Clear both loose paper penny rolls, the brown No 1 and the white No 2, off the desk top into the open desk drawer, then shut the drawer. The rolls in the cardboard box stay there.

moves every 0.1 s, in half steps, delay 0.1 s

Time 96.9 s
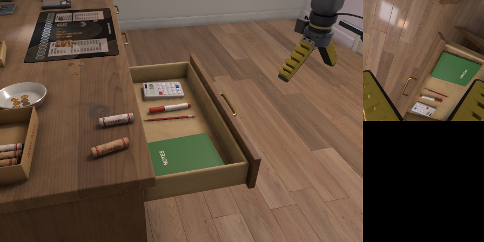C537 R565574389500600499414500448088e594523351

hold
R492500498500498500500
R478504497502494500500
R458508496504486500500
R440512493506478502495
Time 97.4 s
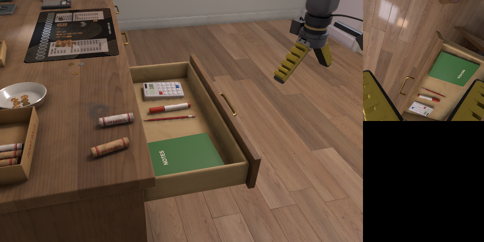C537 R562575389500600500416500446088e592523351

R427518490508472502500
R421520490510470501494
R421520492510466501500
R425520492510466503493
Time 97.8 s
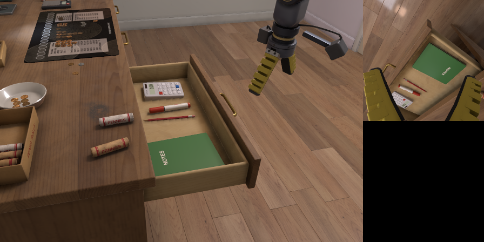C537 R546578387499600506429504429078e583525350

R429518490510466505500
R431518492508466506493
R434518494508464506500
R436518493508464506493
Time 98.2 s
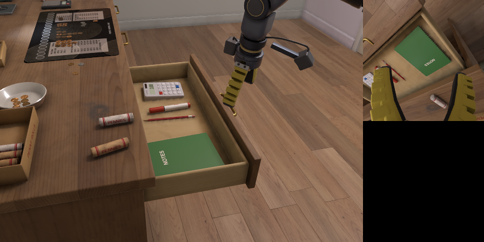C537 R531583385493599512449507414067e574529349

R437514491510466505500
R438514493510466507493
R438516493508464508500
R440518493506464508493
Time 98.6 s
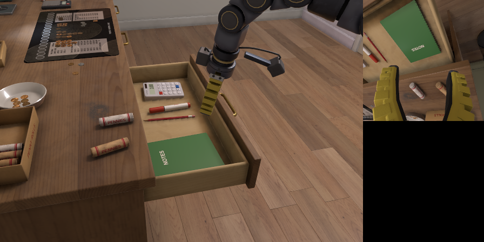C537 R515586384484597516476512404056e565533349

R437518491506466508500
R437518491506466508492
R437518491504466508500
R436518493505466510492
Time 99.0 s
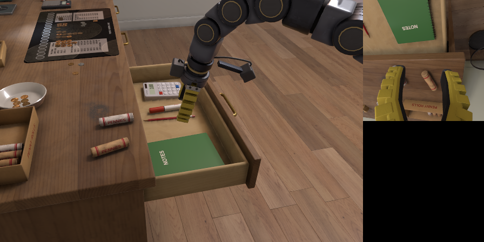C537 R504590382476596515498515401045e559537350

R434516494505464510500
R434520494505464510500
R429522492503466510500
R425520490503466510500
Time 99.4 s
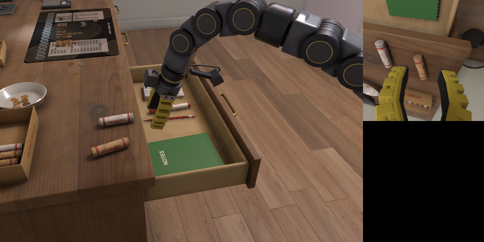C537 R489594380466593510523519404039e552543354

R427526492502468508500
R429526492503470510500
R442526493500478508500
R460524496500486504500
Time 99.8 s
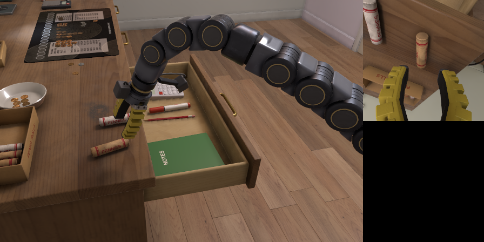C537 R474600379459591503543522412039e541554358

R478512499500492502500
hold
hold
hold
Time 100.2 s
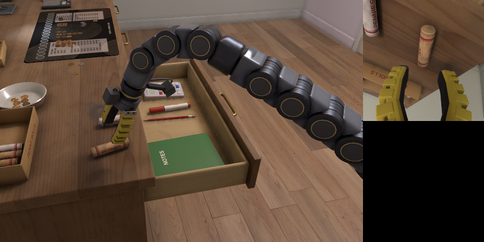C537 R470602378457590500547522414039e536560360

R496512500
R490524501498500500500
R486540501
R482548501498500498500
R484546501498500498500
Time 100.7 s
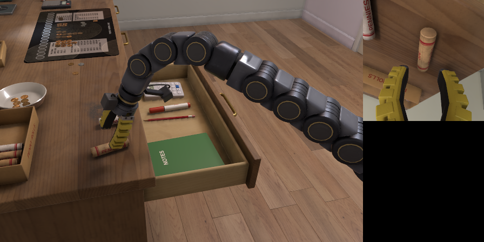C537 R468608378458591499547521414039e533565361

R486534501
R492518500
R496508502
hold
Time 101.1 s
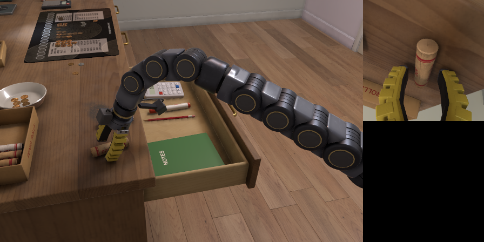C537 R465614378458591499547520414039e532569361

R500502500498500500468
hold
hold
hold
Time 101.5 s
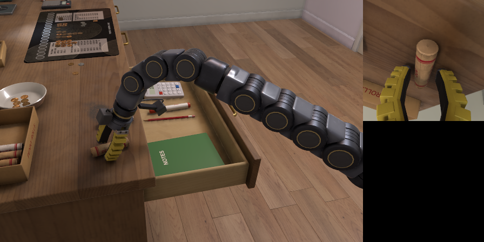C537 R465614379458591498547520414023e532569362

hold
hold
R504494504
R513482509500502500497
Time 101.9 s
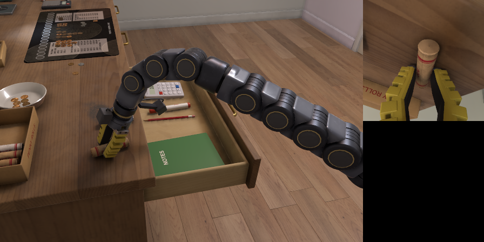C537 R465614379458591498547520414016e532569362

R530470528500504500497
R547470546500506500500
R561476563500508500500
R549488551
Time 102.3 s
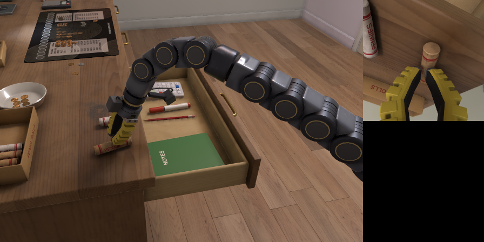C537 R471609384458591499544520412005e537563364

R523494527500502498500
R504500504
hold
R498498496498498502508
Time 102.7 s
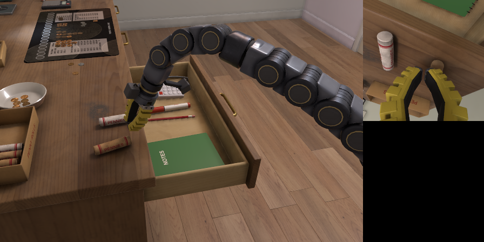C537 R478607391459591500542519411005e541560368

R491496490492496504500
R485496479486494505524
R476494469478492507500
R476492467476492509508
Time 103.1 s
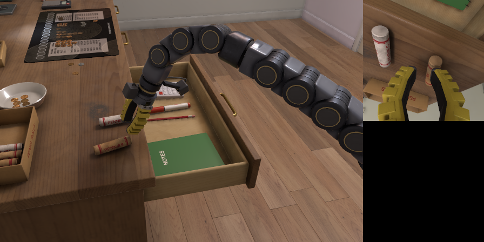C537 R476607389457590494544515412029e541561369

R483496475480494507500
R487498483488496505500
hold
R500498498
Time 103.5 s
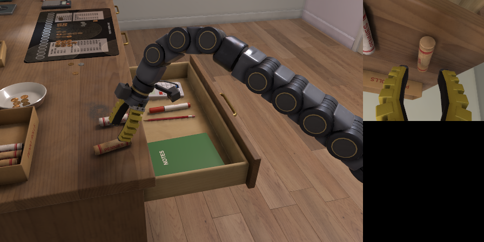C537 R472606383453586480548505412039e538566371

hold
hold
R496508498
R490518497498500500500
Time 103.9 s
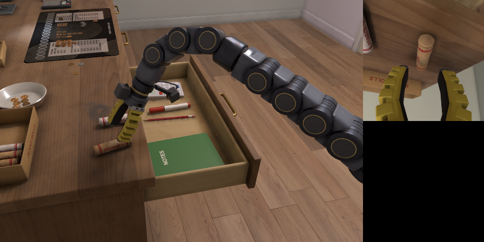C537 R472606383452586480547506412039e538566371

R482530493
R480536493498502498500
R482534493
R486526495
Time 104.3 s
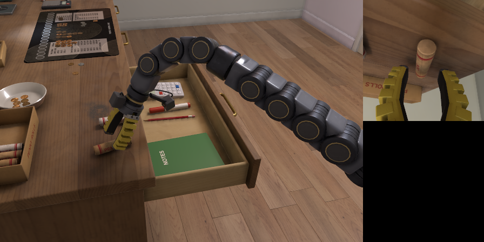C537 R468612382453586479547504412039e535572371

R490514497
R494506498
hold
hold
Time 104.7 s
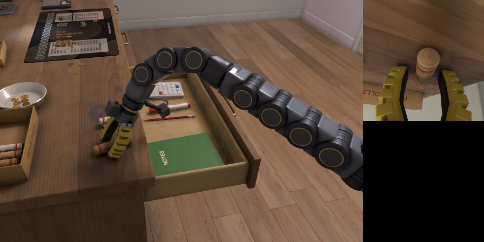C537 R466615381453586479547504412039e534574371

R500500500500500500468
hold
hold
hold
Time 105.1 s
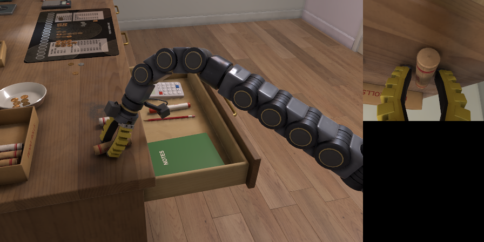C537 R466615381453586479547504412021e534574371

hold
hold
hold
R500502498500500500496
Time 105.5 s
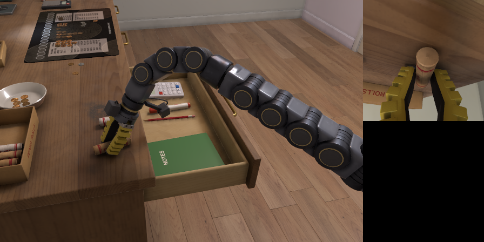C537 R466615381453586479547504412017e534573371

hold
R500504498500500500504
hold
hold
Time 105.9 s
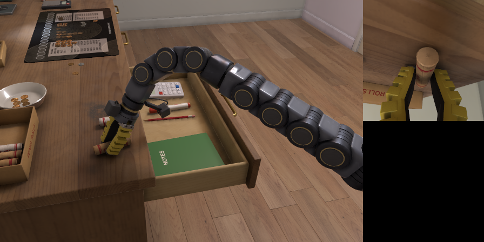C537 R466615381453586479547504412017e534573370

hold
R506492504
R515482511
R530472528502502502500
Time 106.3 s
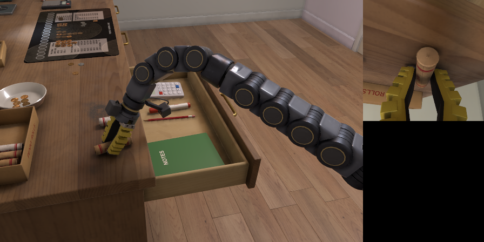C537 R467614382453586479547504412016e534573370

R544470544504506502500
R559478561506508502500
R568484570504508502500
R570494578502510502500
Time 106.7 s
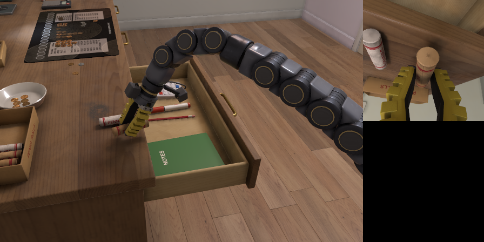C537 R478609392451586483543507410016e542564373

R568498580504510502500
R561516583502512500500
R549528584500512500500
R528550579500512500500
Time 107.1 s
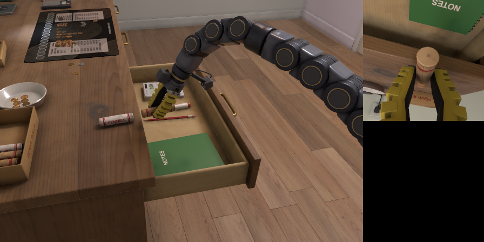C537 R491610409449585489535509407016e553561382

R514566575500512500500
R500578566500510500500
R491582559498510498500
R488576547498508500500
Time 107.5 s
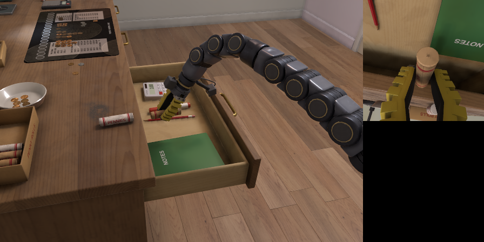C537 R494625425448585492528508404016e553573392

R494568534498506500500
R497550520
R501534510500502500500
R500514502
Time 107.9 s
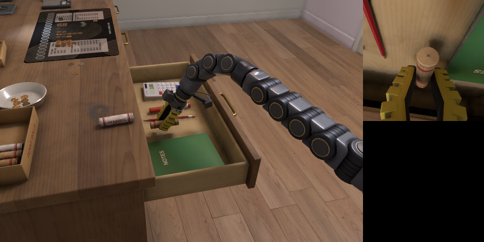C537 R493638431449586493524507403016e550590398

R500504500
hold
hold
R502506500
R504516500
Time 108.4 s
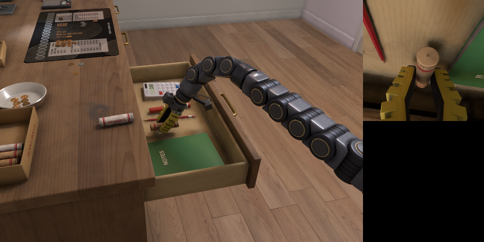C537 R493640431449586494524507403016e550591398

R506520500
R504518500
R502512500
R500508500500500500521
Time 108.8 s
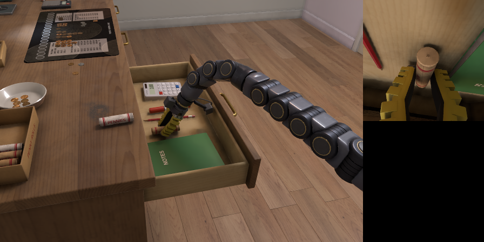C537 R494644431449586493524507403016e550591398

hold
R502502500
hold
hold
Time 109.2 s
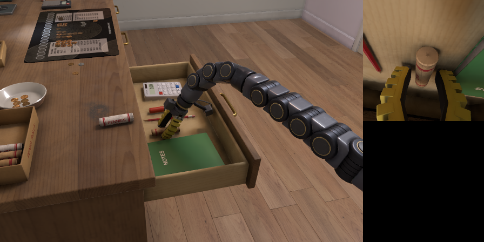C537 R494644431448585493524507403032e550591398

hold
R498488498
R496472496
R494452492498500502500
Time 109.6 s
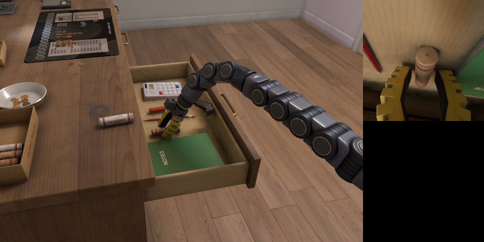C537 R494644431449586493524507403032e550591398

R491436486496498504500
R489422473494496508500
R484414459495496510505
R477412451495494514500
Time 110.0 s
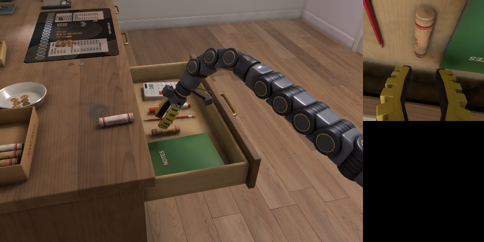C537 R492631428446584491525505403032e551584396

R473418445497494516500
R469422444499494516500
R463430442501494516500
R455450450503494514500
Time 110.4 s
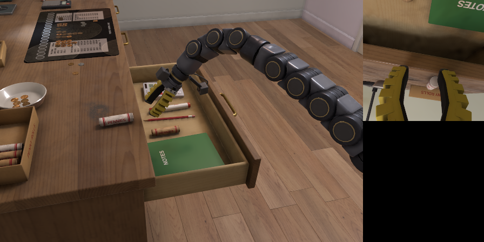C537 R486613416437577487528506404039e553570390

R450470461505496512500
R460488470504498508500
R473496477504498506500
R487500489
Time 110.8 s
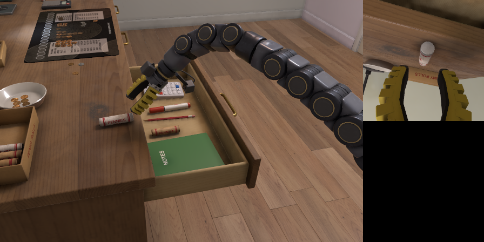C537 R477605408431572487530511405039e549566384

hold
hold
R492510498
R482520497
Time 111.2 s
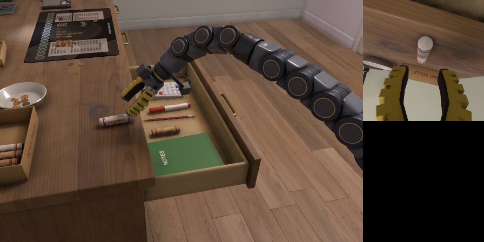C537 R475605406430571487531513406039e548566382

R470532496
R462538494498500500500
R466532494
R476526495
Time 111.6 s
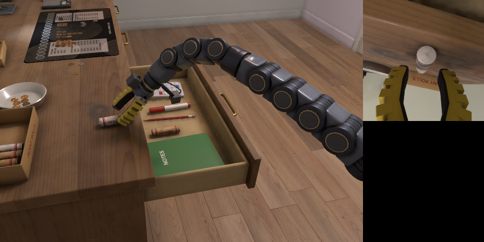C537 R468612405431571486531512406039e543573383

R486514499
R492510498
hold
hold
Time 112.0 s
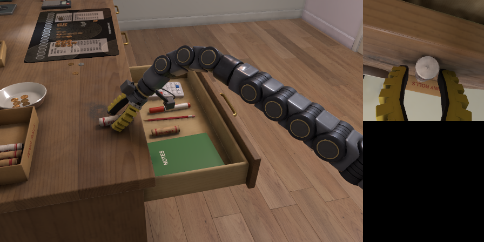C537 R465615405431571486531512406039e540579383

R500502500500500500468
hold
hold
hold
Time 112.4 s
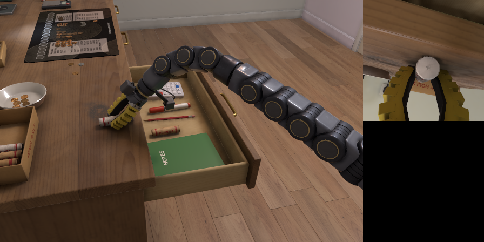C537 R466615405431571486531512406019e540579383

hold
hold
R506492504
R519480509502502500497
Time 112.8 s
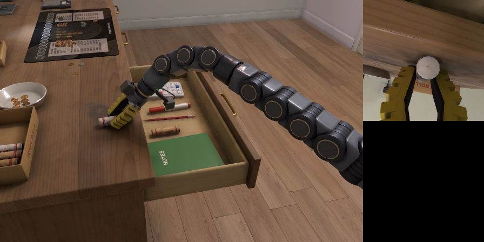C537 R466615404431571486531512406016e540579383

R539470524504504502497
R560470537504506500500
R575476552506510500497
R581488558506510500500
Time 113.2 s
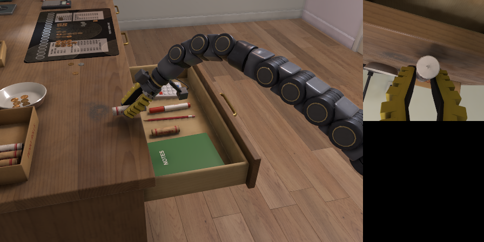C537 R475610411430571491527514405016e547570384

R579506562506510500500
R572522564506512502500
R549552557506512500500
R525576555506512500500
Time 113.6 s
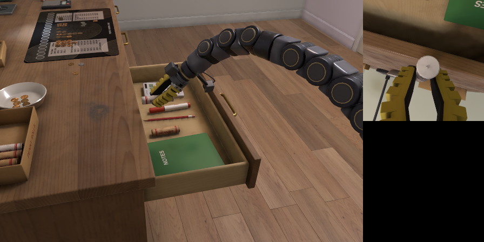C537 R491612424429571500519519404016e559564389

R494586544506512500500
R470584538506512500500
R453570529504510500500e448580505
R447560517502508500500
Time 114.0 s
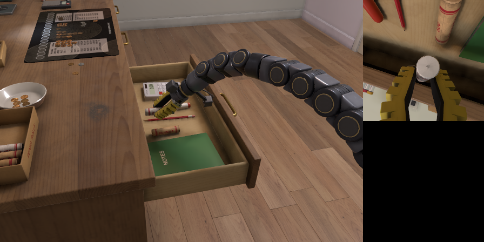C537 R489630433430571509511523403016e557576393

R456542508
R474528503502502500500
R490516501
hold
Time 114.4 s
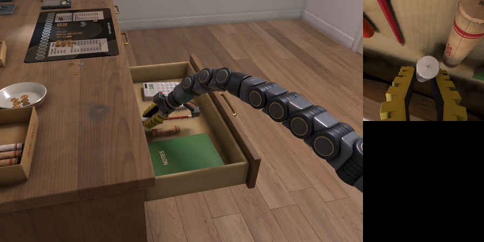C537 R482639435431571512508524403016e548590394

R498498498
hold
hold
hold
R492508502
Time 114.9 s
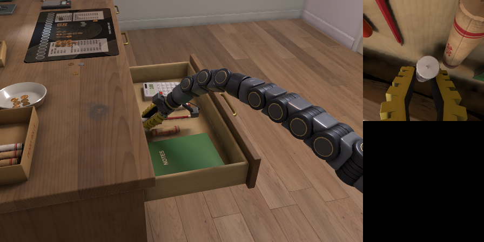C537 R481639435431571512508524403016e548590393

R482518503
R476524503
R478524503
R486512505
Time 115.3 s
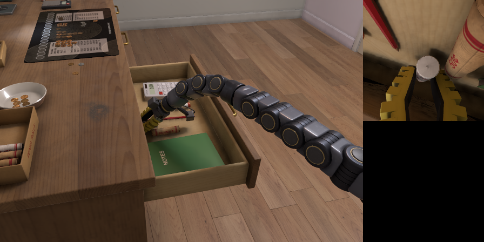C537 R478643435431571512509524403016e545596394

R494508502498500500520
hold
R500500498500500500500
hold
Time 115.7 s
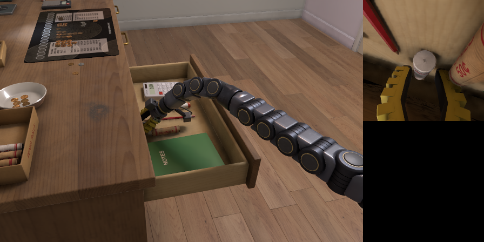C537 R476644436430571511508524403032e544601394

hold
R500502500
hold
hold
